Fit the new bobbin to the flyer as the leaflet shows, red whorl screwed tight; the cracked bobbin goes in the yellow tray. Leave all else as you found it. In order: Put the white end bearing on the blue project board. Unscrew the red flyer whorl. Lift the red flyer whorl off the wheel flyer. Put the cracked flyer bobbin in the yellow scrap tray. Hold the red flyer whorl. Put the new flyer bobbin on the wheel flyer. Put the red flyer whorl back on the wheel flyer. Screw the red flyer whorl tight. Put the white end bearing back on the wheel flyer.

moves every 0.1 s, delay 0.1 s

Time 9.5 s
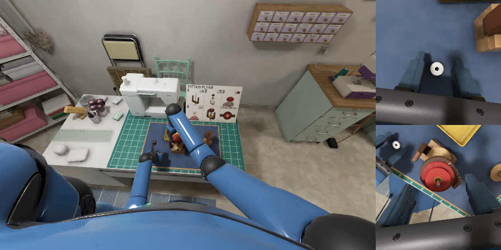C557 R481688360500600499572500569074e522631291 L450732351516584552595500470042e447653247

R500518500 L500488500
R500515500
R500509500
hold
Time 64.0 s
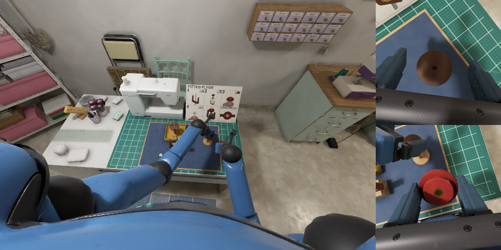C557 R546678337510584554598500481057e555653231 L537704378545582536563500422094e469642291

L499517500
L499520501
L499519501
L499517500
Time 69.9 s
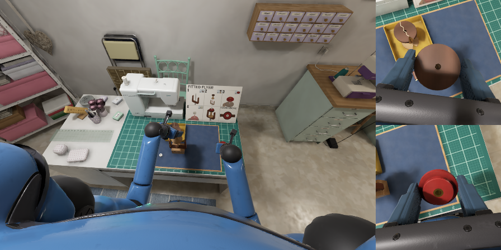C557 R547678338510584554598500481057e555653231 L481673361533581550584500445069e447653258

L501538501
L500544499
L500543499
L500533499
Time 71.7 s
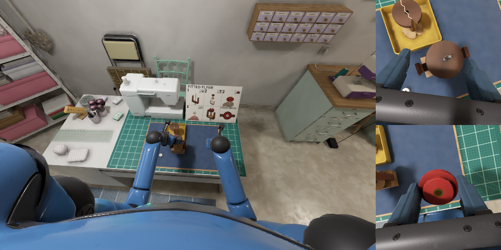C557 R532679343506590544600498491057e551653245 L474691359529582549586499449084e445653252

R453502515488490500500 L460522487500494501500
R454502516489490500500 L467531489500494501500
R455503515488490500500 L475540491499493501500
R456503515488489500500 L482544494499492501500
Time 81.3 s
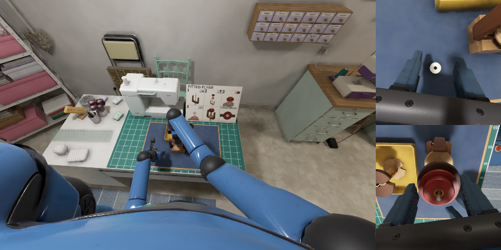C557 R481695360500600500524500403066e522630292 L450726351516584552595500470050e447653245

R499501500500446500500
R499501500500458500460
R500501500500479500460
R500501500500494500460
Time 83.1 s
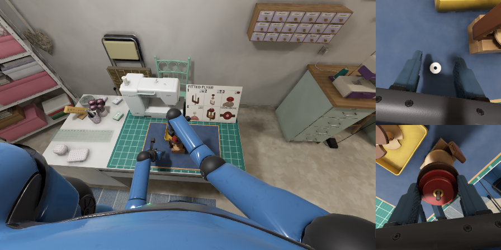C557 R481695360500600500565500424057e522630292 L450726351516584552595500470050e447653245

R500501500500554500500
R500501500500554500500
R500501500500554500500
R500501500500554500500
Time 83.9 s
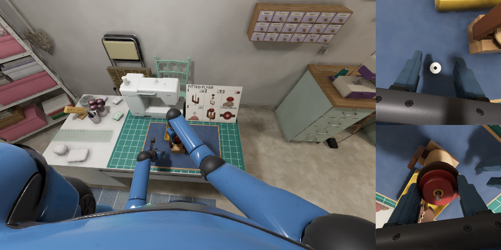C557 R481695360500600500418500443057e522630292 L450726351516584552595500470050e447653245

R500501500500555500500
R500501500500554500500
R500501500500554500500
R500501500500555500500
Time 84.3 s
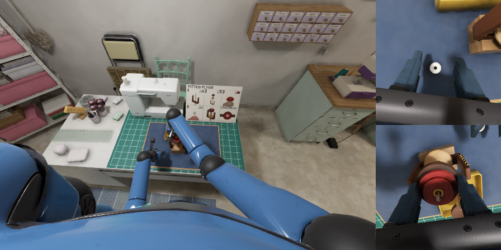C557 R481695360501600500403501523057e522630292 L450726351516584552595500470050e447653245

R500501500500555500500
R500501500501554500500
R500501500501554500500
R499501500500554500500
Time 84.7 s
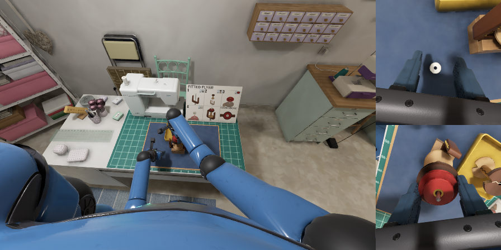C557 R481695360500600500452501588057e522630292 L450726351516584552595500470050e447653245

R499501500500554500500
R500501500500555500500
R500501500500555500500
R500501500501550500500
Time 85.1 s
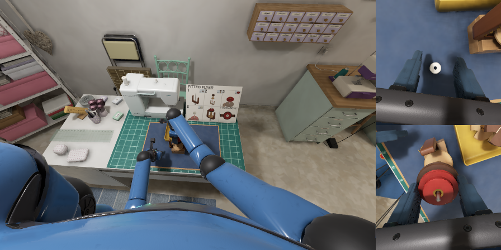C557 R481696360500600499533501594057e522630292 L450726351516584552595500470050e447653245

R500501500501531500500
hold
hold
R500501500500500500500
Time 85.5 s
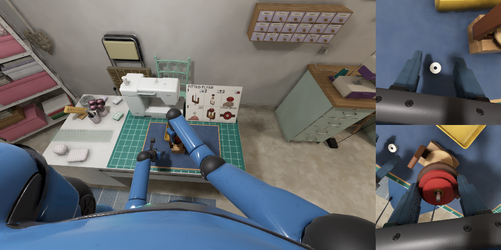C557 R481696360500600500573500568057e522630292 L450726351516584552595500470050e447653245

R500501500500500500510
R500501500500500500509
hold
hold
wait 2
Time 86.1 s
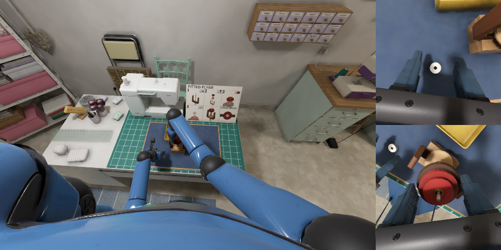C557 R481696360500600500573500568066e522630292 L450726351516584552595500470050e447653245

R500501500500496500500
R500501500500477500500
R500501500500457500500
R500501500500447500500
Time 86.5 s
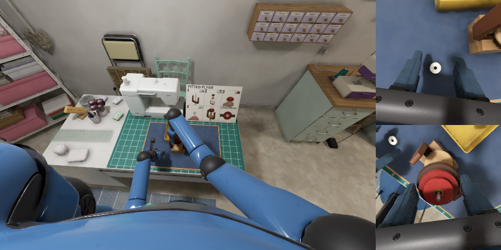C557 R481695360500600500554500584066e522630292 L450726351516584552595500470050e447653245

R500501500500446500500
R500501500500446500500
R500501500500446500500
R500501500500446500500
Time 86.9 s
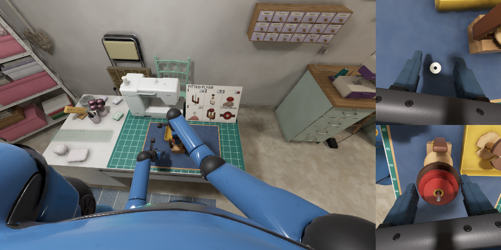C557 R481695360500600500475500597066e522630292 L450726351516584552595500470050e447653245

R500502500500446500500
R500501500500446500500
R500501500500445500500
R500501500500446500500
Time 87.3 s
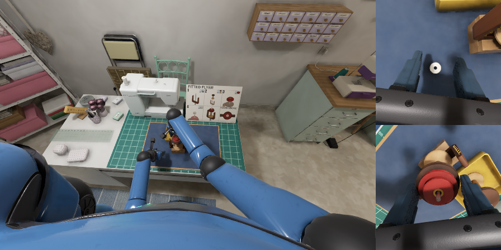C557 R481695360500600500411500546066e522630292 L450726351516584552595500470050e447653245

R500501500500446500500
R500501500500446500500
R500501500500446500500
R500501501500446500500
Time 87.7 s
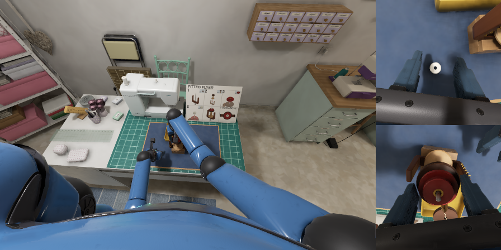C557 R481696360500600500406500465066e522630291 L450726351516584552595500470050e447653245

R500501501500446500500
R499501500500446500500
R499501500500446500500
R500501500500446500500
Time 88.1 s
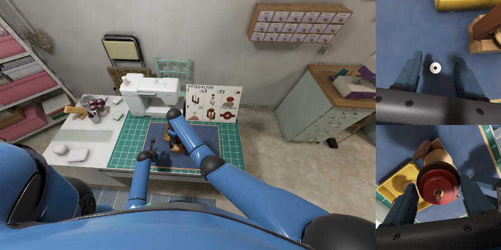C557 R481696360500600500463500407066e522630292 L450726351516584552595500470050e447653245

R500501500500446500500
R500501500500446500500
R500501500501446500500
R500501500501446500500
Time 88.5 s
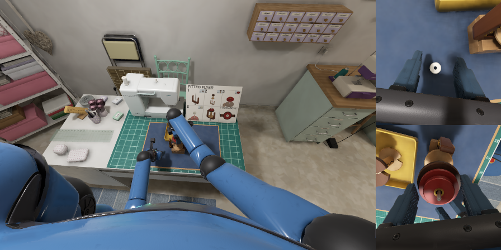C557 R481695360500600500544500410066e522630292 L450726351516584552595500470050e447653245

R500502499500449500460
R500501500500468500460
R500501500500489500460
R500501500500498500460
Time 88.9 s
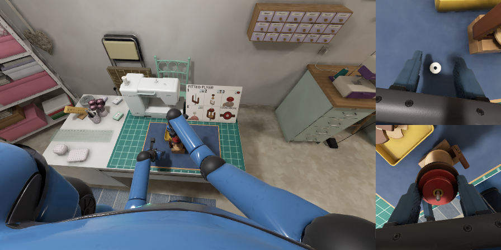C557 R481696360500600500587500451057e522630292 L450726351516584552595500470050e447653245

R500501500500500500490
R500501500500500500490
R500501500500500500490
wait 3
R500501500500524500500
R500501500500547500500
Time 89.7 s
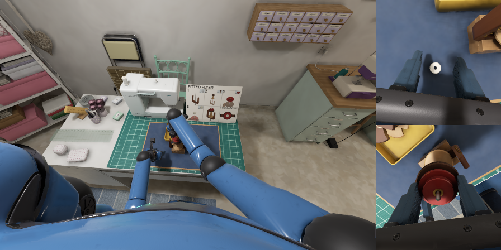C557 R481696360500600500585500447057e522630292 L450726351516584552595500470050e447653245

R500501500500553500500
R500501500500554500500
R500501500500554500500
R500501500500554500500
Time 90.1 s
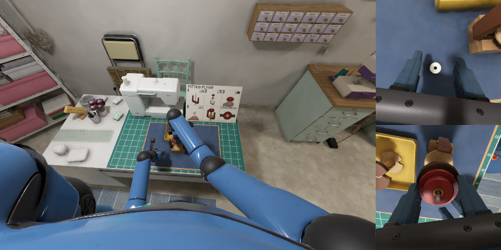C557 R481696360500600501518501402056e522631291 L450726351516584552595500470050e447653245

R500501500500554500500
R500501500500554500500
R500501500500554500500
R500501500500555500500
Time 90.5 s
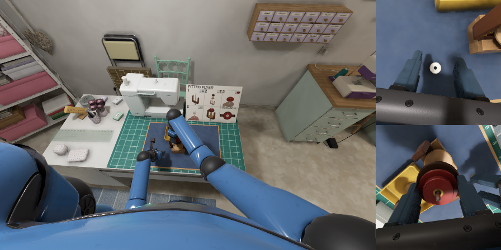C557 R481696360500600501448501414056e522631291 L450726351516584552595500470050e447653245

R500501500500554500500
R500501500500554500500
R500501500500555500500
R500501500500554500500
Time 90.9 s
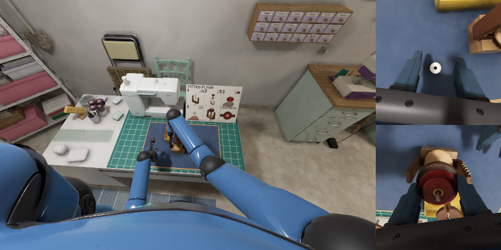C557 R481696360501600500400501492056e522630292 L450726351516584552595500470050e447653245

R500501500500554500500
R500501500500555500500
R500501500500554500500
R500501500500554500500
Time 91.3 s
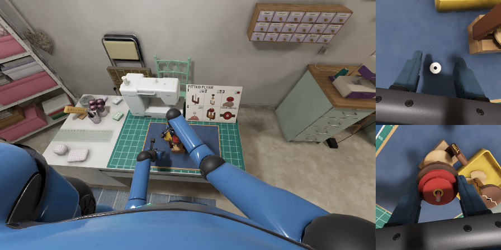C557 R481696360501600500427501568056e522630292 L450726351516584552595500470050e447653245

R500501500500554500500
R500501500500555500500
R500501500500555500500
R500501500500554500500
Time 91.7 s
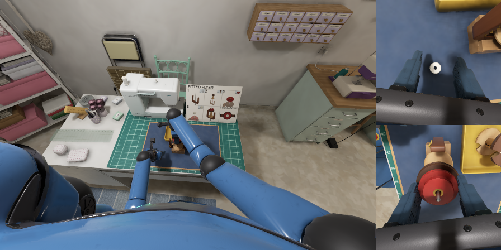C557 R481696360500600499502501600056e522630292 L450726351516584552595500470050e447653245

R500501500500554500500
R500501500500551500500
R500501500500531500500
R499501500500510500500
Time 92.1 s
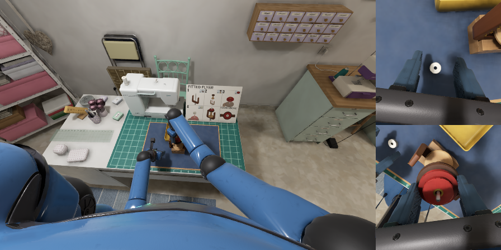C557 R481696360500600499571501571056e522630292 L450726351516584552595500470050e447653245

hold
hold
R500501500
hold
R500501500500500500510
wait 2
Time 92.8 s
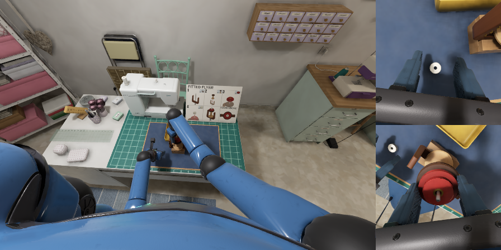C557 R481696360500600499573501568056e522630292 L450726351516584552595500470050e447653245

hold
hold
hold
R500501500500488500500
R500501500500465500500
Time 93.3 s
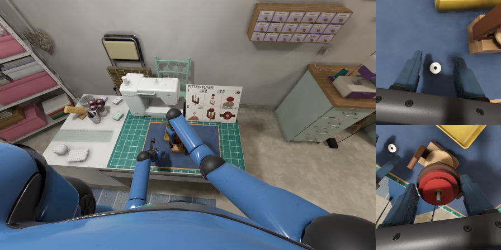C557 R481696360500600499571501570066e522630292 L450726351516584552595500470050e447653245

R500501500500450500500
R500501500500446500500
R500501500500446500500
R500501500500446500500
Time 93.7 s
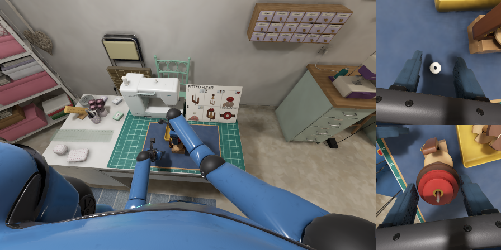C557 R481696360500600499505500600066e522630292 L450726351516584552595500470050e447653245

R500501500500446500500
R500501500500446500500
R500501500500446500500
R500501500500446500500
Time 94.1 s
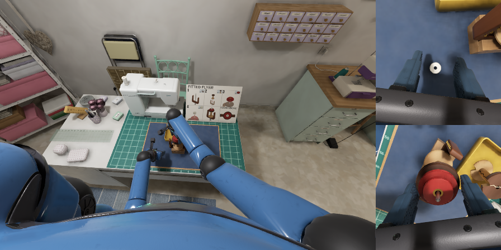C557 R481696360500600500430500571066e522630292 L450726351516584552595500470050e447653245

R500501500500446500500
R500501500500446500500
R500502500500446500500
R500502500500446500500
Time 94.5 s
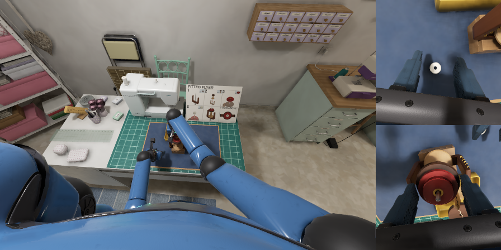C557 R481696360500600500400500495066e522630292 L450726351516584552595500470050e447653245

R500501500500446500500
R500500500500446500500
R500501500500446500500
R500501500500446500500
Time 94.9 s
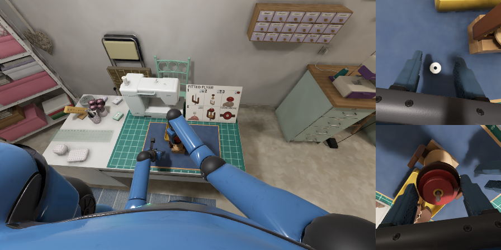C557 R481696360500600500436500423066e522631291 L450726351516584552595500470050e447653245

R500501500500446500500
R500501500500446500500
R500501500500446500500
R500501501500446500500
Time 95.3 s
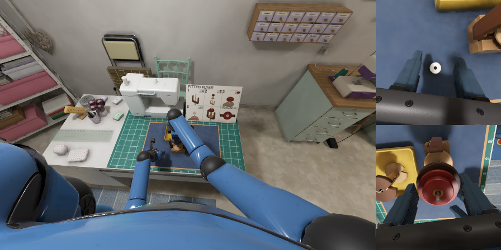C557 R481696360499600500514500401066e522631291 L450726351516584552595500470050e447653245

R500501500500446500500
R499501500501446500500
R499501500501458500460
R500501500500479500460
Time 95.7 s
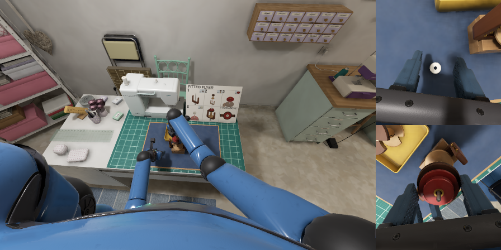C557 R481696360499600500582501442066e522630292 L450726351516584552595500470050e447653245

R500501500500494500460
hold
hold
hold
